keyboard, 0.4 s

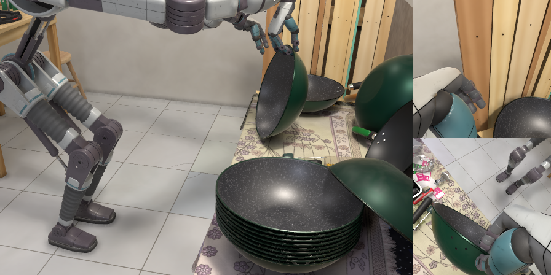R 321 447 1571, 57 82 6, -82 57 -7, 0, tips 22 55 151, 29 71 154, 5 73 154. L 260 552 1951, 49 86 -12, -24 0 -97, 60, tips 21 -18 153, 30 -98 155, 5 -99 154. Base. Camera 1347, 1 46 89, 100 -2 0

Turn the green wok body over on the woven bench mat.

R> d4 r7 s1 e15 j1
